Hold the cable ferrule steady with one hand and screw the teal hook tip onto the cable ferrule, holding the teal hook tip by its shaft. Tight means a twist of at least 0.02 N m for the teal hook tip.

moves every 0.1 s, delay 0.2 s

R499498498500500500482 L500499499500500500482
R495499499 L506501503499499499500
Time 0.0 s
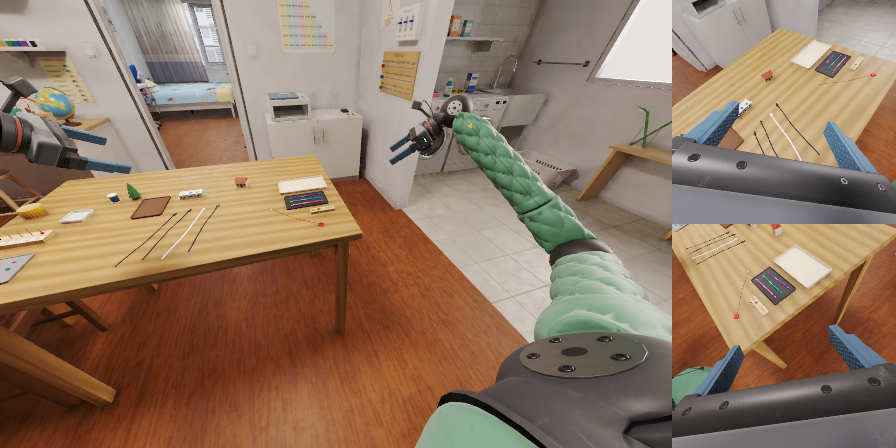C538 R547571438426566516521500598110e649599340 L371548380536554576573534441110e330611256

R487500500500500500464 L515503510498498498464
R477502502500499499500 L526508519493495496500
R469504503501498499481 L534514525487491492469
R464506503501496498500 L535516526482486489500e522496542
R460508502500494497482 L534518523479482487482e524494543
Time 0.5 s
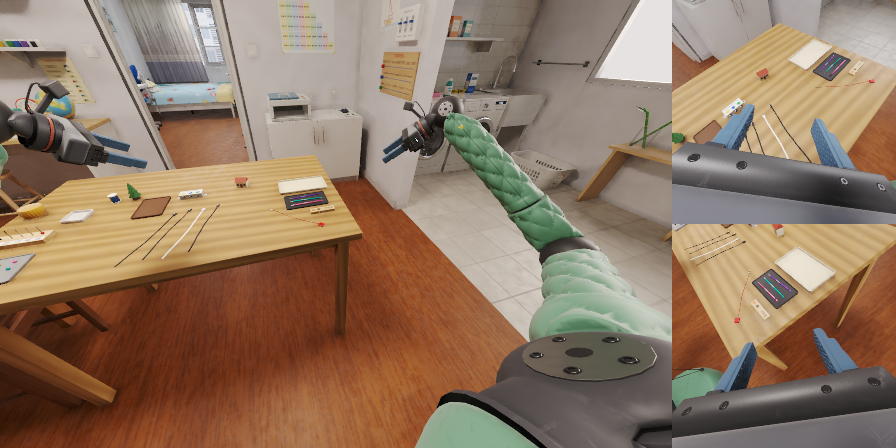C538 R538573440427566515519500598055e643601345 L381553388535560572580522444056e335610266

R458508502500493497500 L533518521478480487500e525494541
R458509502501493497481 L531519521479479489482e527494540
R459510502501493497500 L532520521479478490500e529495539
R460511503501494497500 L532520520480478491500e521486533
R459512502501493497500 L532523521481476492500e509472526
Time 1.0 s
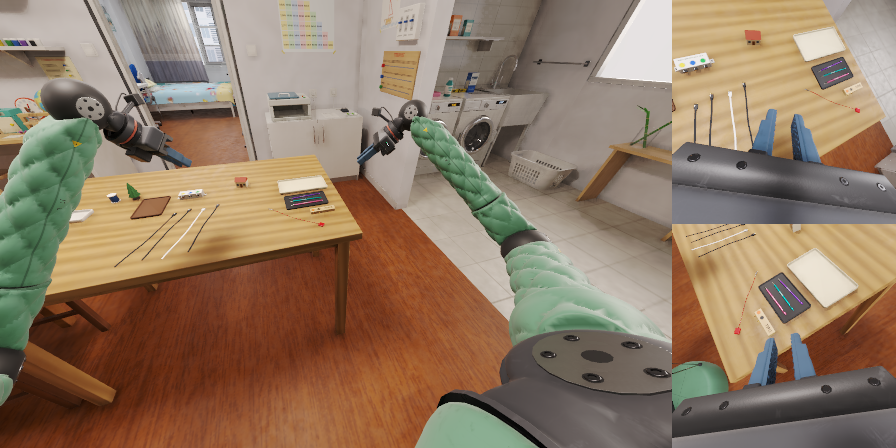C538 R516579441429571506507499600018e626605357 L399564400526579555596485476020e348607287

R459513502500493496500 L530523520481475493500e507468524
R460513502500493497500 L528523519482475494500e510468525
R461514503501493497500 L529524518482474496500e513467526
R461516502501492497500 L528525518482473497500e516466527
R463516502500492497500 L526524517484473498500e518467526
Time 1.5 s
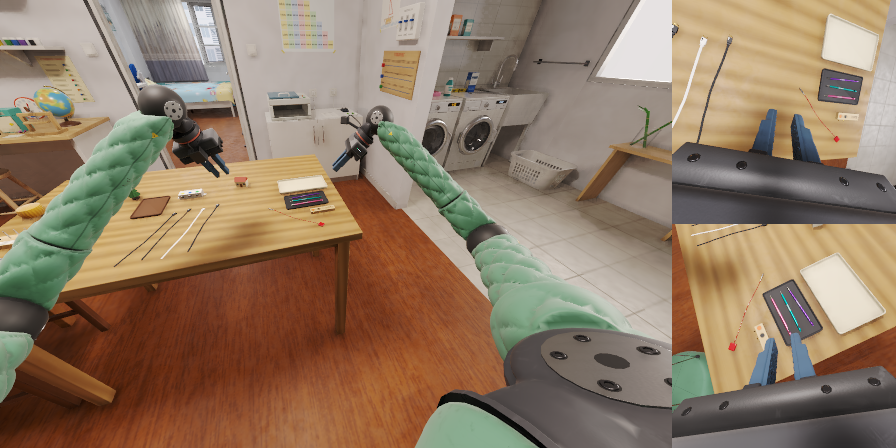C538 R494587443434575496493498600018e607608367 L417578412515593533592474531020e353589300

R462517502500492497500 L525525516484471500500e523470527
R462518502500491497500 L525526515484471501500e526469527
R465520501500492498500 L524528515486472502500e529468528
R469519501500494498500 L523530515488474504500e535483527
R475518501500496499500 L522530513492481503500e536502524
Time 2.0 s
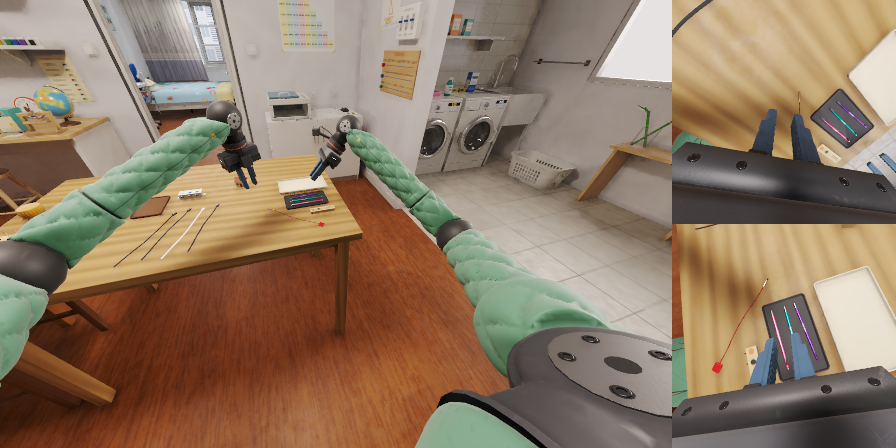C538 R474598445439578486477500597018e588609373 L431594421504600508562492578020e364571313

R482514501 L516526510497492501500e528512517
R489508500501500500500 L509517506499498500500
L504507501
hold
hold
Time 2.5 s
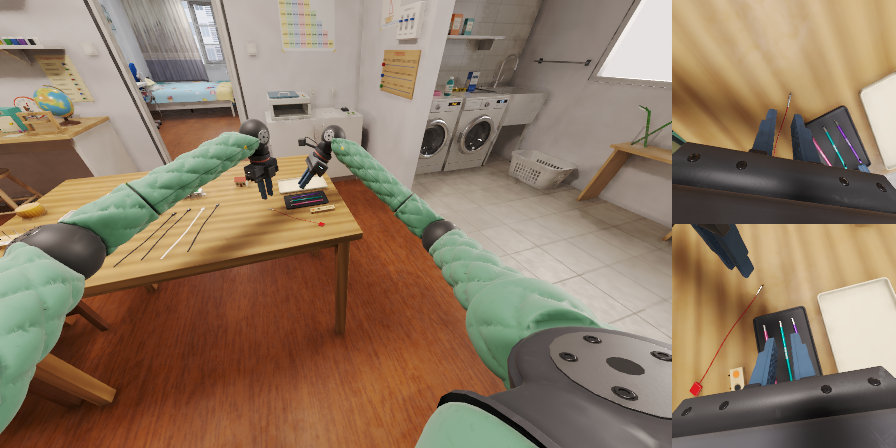C538 R465605446441579484473500596018e581611374 L438606427500600500547500588020e374573319

hold
hold
L500498499
R499497498 L500497498
hold
R499497498 L499497498
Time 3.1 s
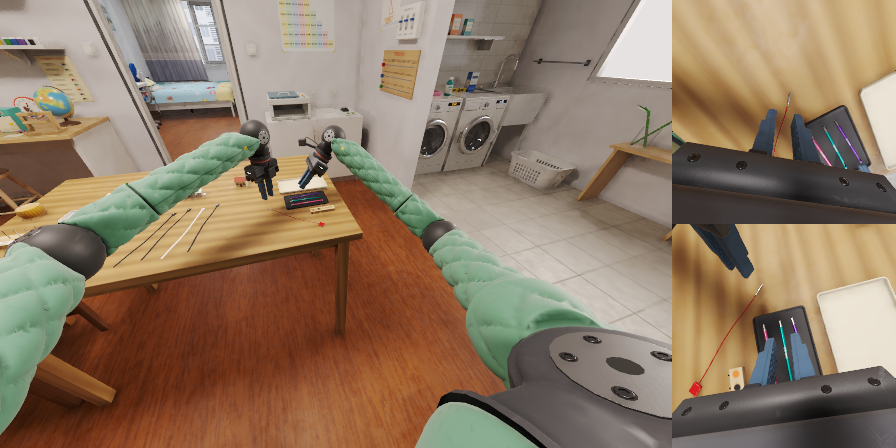C538 R465605446441579484473500596018e581611374 L438606427500600500547500588020e374573319

hold
hold
R503503498 L500505501500499500500
R506510497500499500500 L500513504500497500500
R506517497 L500521504500496500500
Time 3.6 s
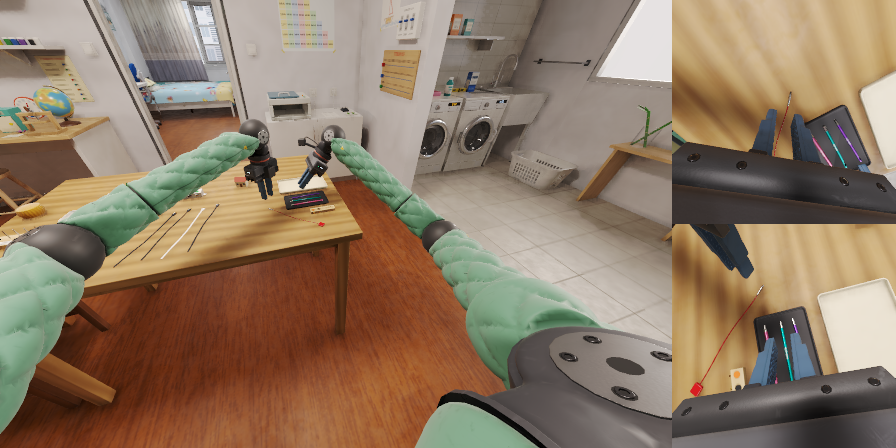C538 R466606446441579484473500596018e582611374 L438607427500600500547500588020e374573319

R504522498 L500526503501497500500
R502519498 L499524501501498500500
R501514498 L499518499500499500500
R500510498 L500512498
R500506499 L500507499
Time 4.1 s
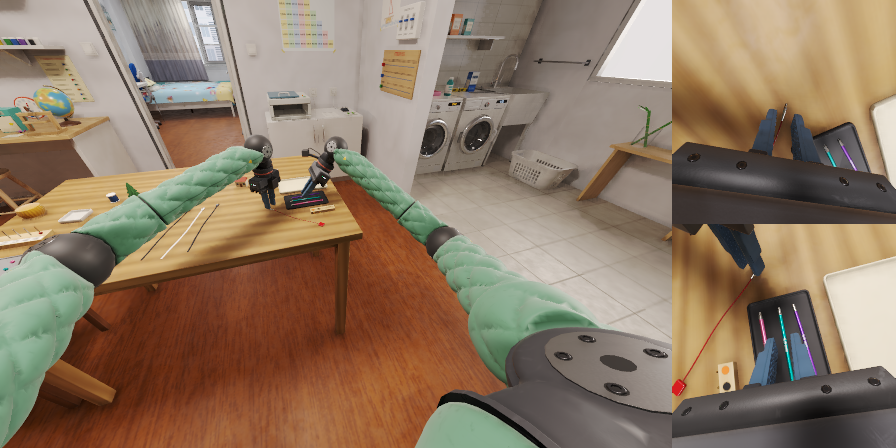C538 R468616445441579483473500596018e585616371 L438620429500600500542500591020e376579319

hold
hold
hold
R500499499 L503500498
R500500500500499500481 L506500497500500500480
hold
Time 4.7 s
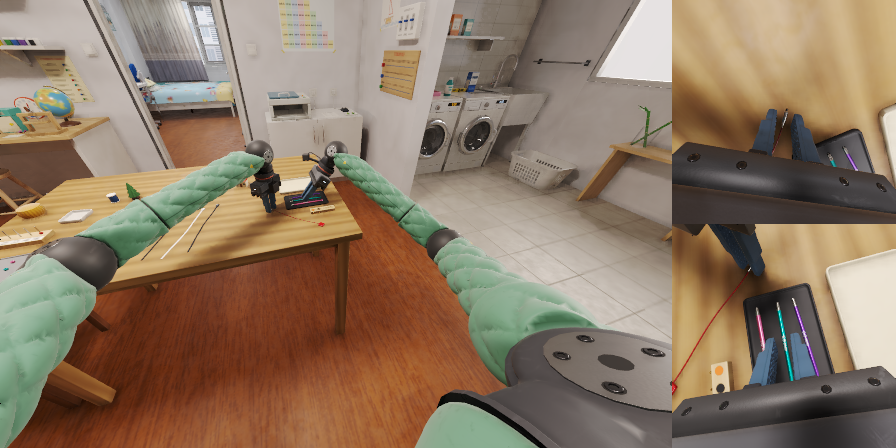C538 R468619445441579483473500596018e585617370 L438621429500600500542500591020e376580319

hold
R499498499
hold
hold
R500498499
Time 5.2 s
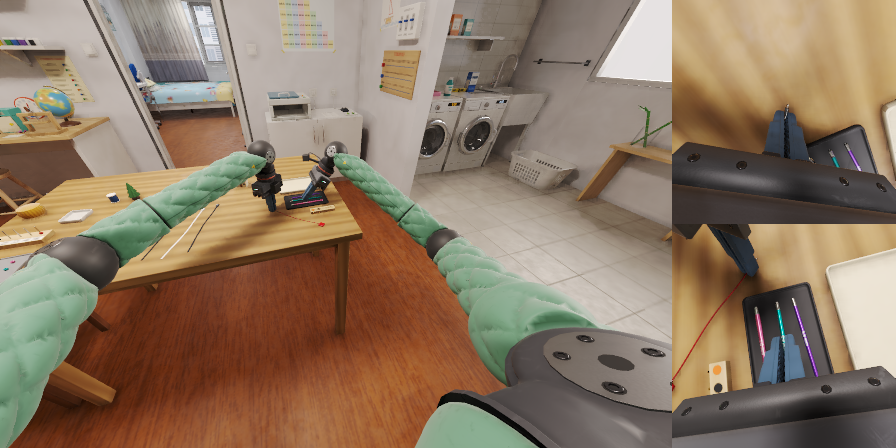C538 R468619445441579483472500596004e585617371 L440621428500600500543500590003e376580319

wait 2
R502487498 L502487499
R504475498501500500500e495495504 L504474499501503500500
R510463498507497505500 L509464501503514500500
R515459496513494510500 L513465504504525499500
R519462496518492514500 L516469505505532499500
R519469496523490516500 L516475505506535500500
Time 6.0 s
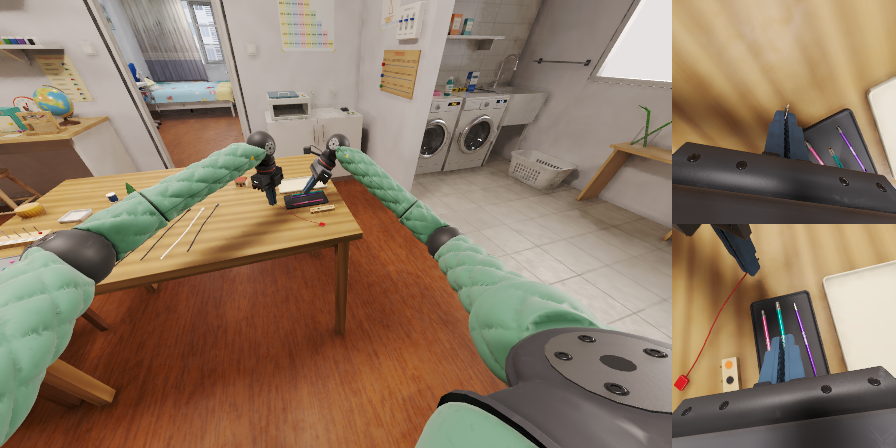C538 R471608445437577487469492595004e590614370 L443611429500600503555498583003e377573321

R519473497525490516500 L516479504507534501500
R520473496527491516500e522519480 L517478504507535501500
R520474495528493515500 L519478502507535502500
R520476495528494514500 L520479501507534502500
R521477495529495512500 L522479500508535503500
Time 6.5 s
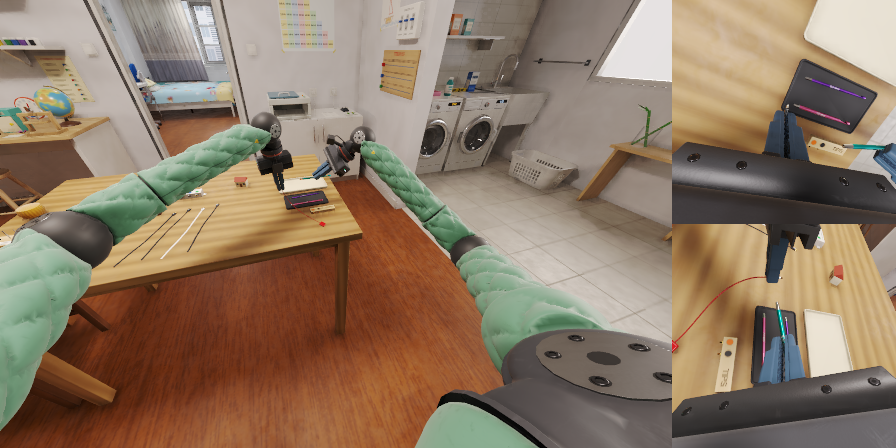C538 R482592443419558505464442573004e605621360 L452598432504599513595492531003e378566323

R521479496530497511500 L521481499508534504500
R519480496531499511500e511525475 L522482498508535505500e511496506
R518482495532500510500e506528475 L522482497508535506500
R516484495532502508500e502528475 L522484496508533506500
R514485495532503507500e498529475 L522485495509533507500
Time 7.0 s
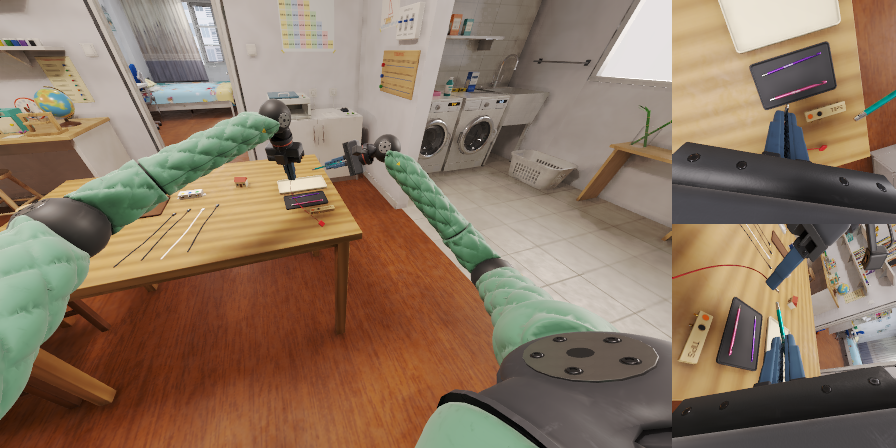C538 R493580441408530526477406526004e616632347 L464588432508597523594500465003e380561324

R511487495531505506500e493530477 L521486494509533507500
R508490494529506505500 L521487493508532507500
R500494491520505504500 L521489494507524506500
R493497489511503502500 L519490495505516505500
R493499492 L511494497502508502500
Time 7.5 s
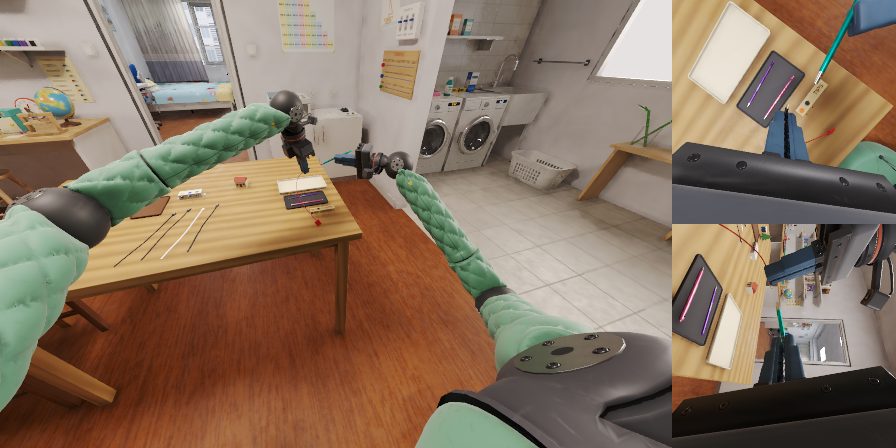C538 R500574439409500542487405472004e615645335 L476581430512594532556521419003e382556325

hold
L500499499500501500500
hold
hold
hold
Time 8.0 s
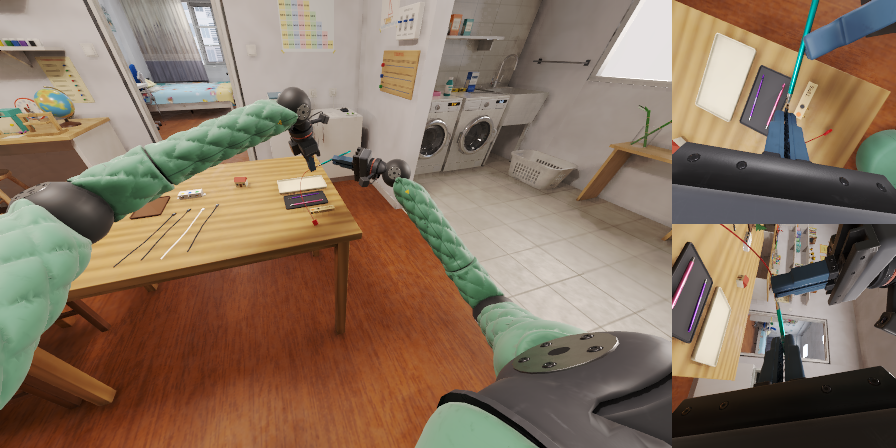C538 R498574437410496543488407466004e614647334 L480580430513593534545525414003e383555326

hold
L499497498
R499498498
hold
hold
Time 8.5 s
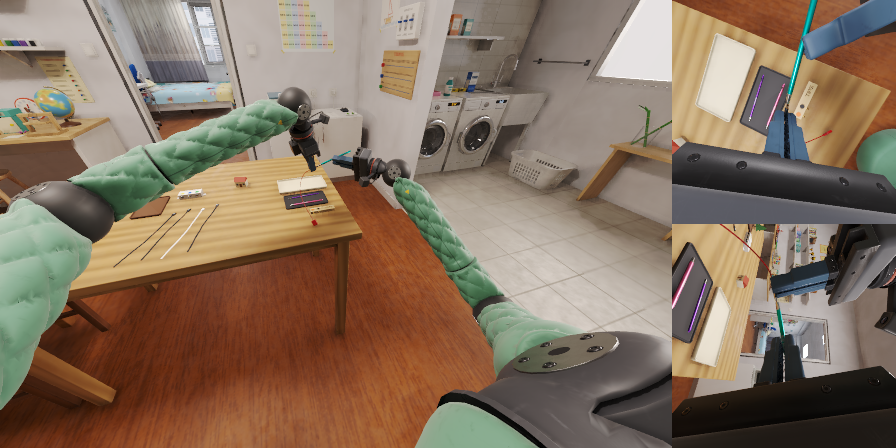C538 R498574437410496543488407466004e614647334 L480579429513593534546525414003e383555326

hold
hold
R500498498
hold
hold
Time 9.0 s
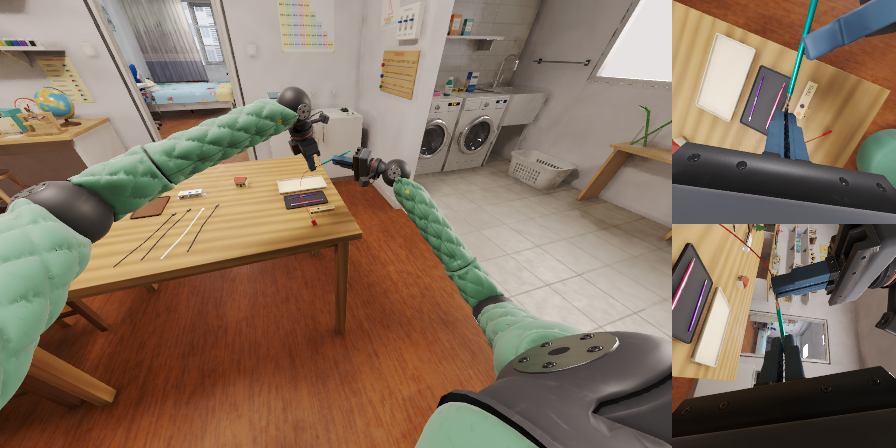C538 R498574437410496543488407466004e614647333 L480579429513593534546525414003e383555326

R500498498
R499498498
R497498498
R497499497
R498499497
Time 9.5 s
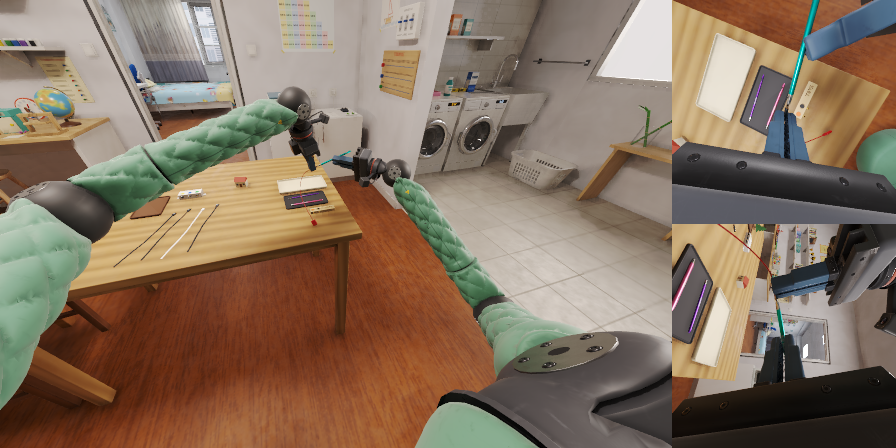C538 R497574436410496543488407466004e614647334 L480579429513593534546525414003e383555326

R498498498
hold
hold
R499498498495501498500
R499498498489503495500
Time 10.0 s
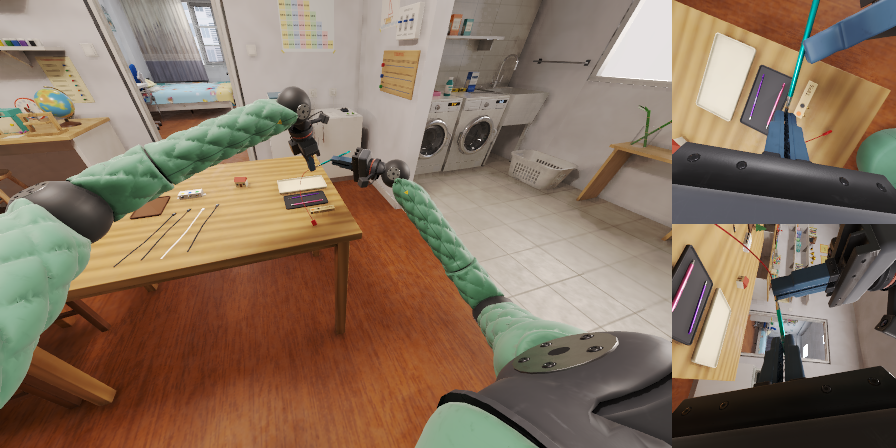C538 R497574436410496543488407466004e614647333 L480579429513593534546525414003e383555326

R498497498483505492500e505481516
R498497498478506490500
R498497498476506489500
R499498498476507489500
R499498498475507489500e492473528
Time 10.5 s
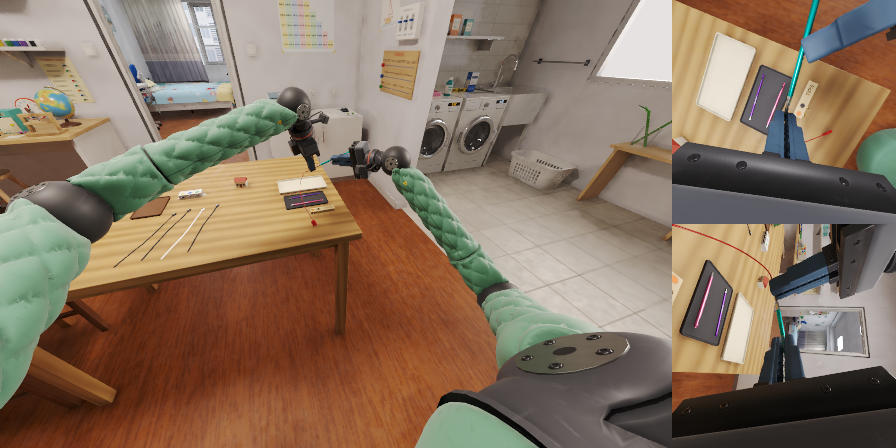C538 R497574436416525548472404500004e618635342 L480580429513593534546525414003e383555326

R499498499476507489500
R498497499476507489500
R499497498477507490500
R499497498481505492500
R499497498486503494500
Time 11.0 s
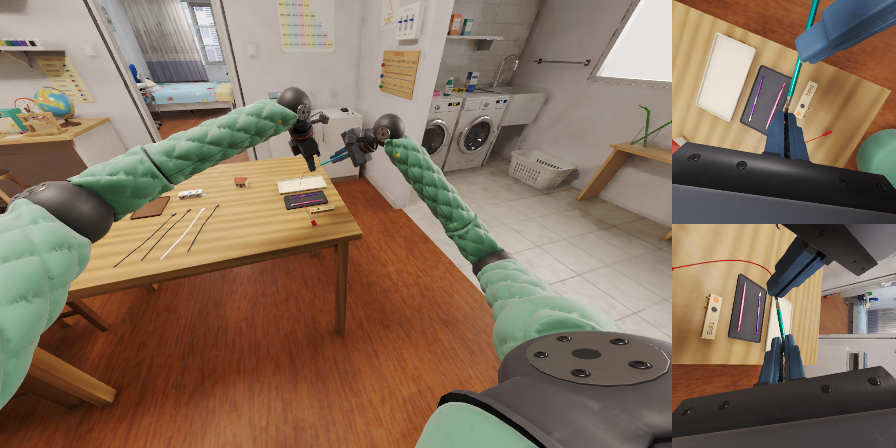C538 R497574436431561539457422546004e613619357 L480580429513593534546525414003e383555326

R500497499492502496500
R501497499
hold
hold
hold
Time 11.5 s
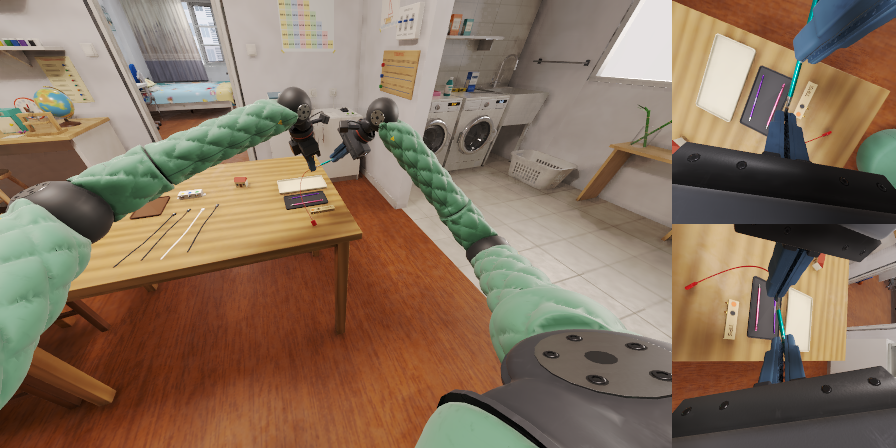C538 R497574436436570532454432557004e611614361 L480580429513593534545525414003e383555326

R500498499500500500516
hold
hold
hold
hold
hold
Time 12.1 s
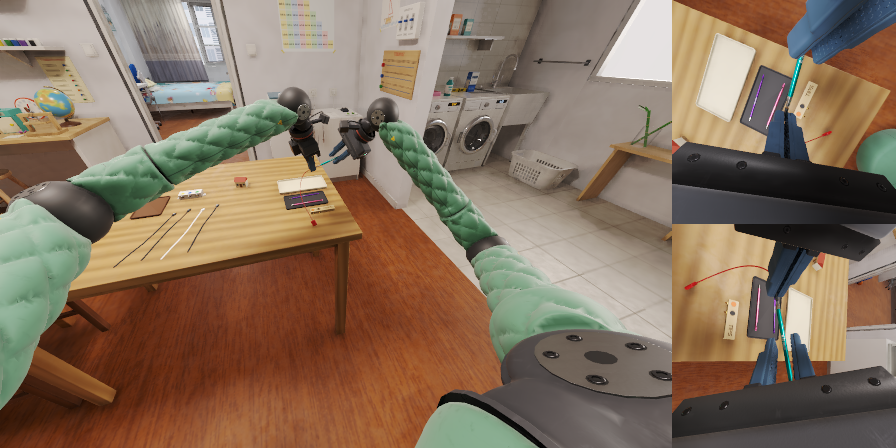C538 R497574436436570532454432557020e611614361 L480580429513593534546525414003e383555326

R500498499501497503500
R501497499503491508500e497517492
R501498498505483514500
R501499499508476519500
R502499500511472521500e484534486
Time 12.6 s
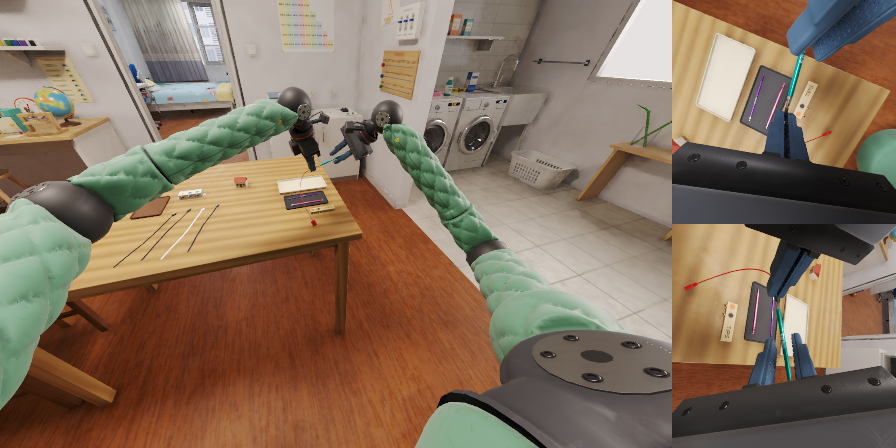C538 R497573436425561525455425548020e611620358 L480580429513593534546525414003e383555326

R501499500513470519500
R500499499517470517500e466524499
R500498499520472515500
R500499499520476512500 L499498498
R500499499518483509500
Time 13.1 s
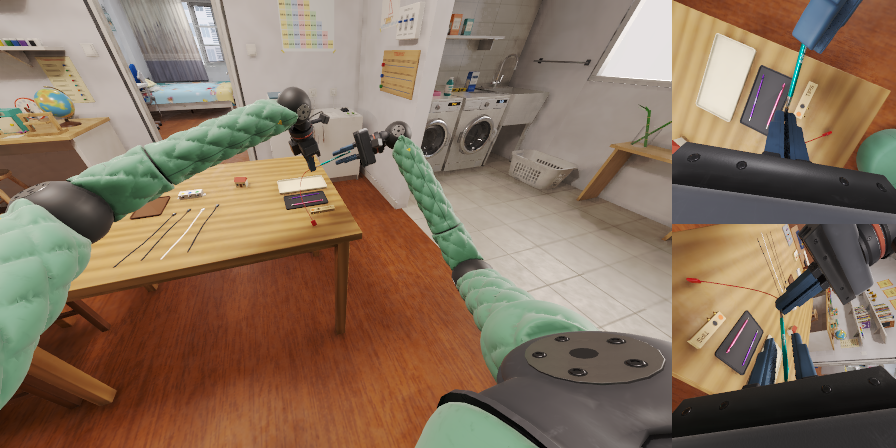C538 R498574436405529489470404502020e599633354 L480580429513593534545525414003e383555326

R499499498513491506500
L500498498
R500497499
R500497499500500500500 L500498499
hold
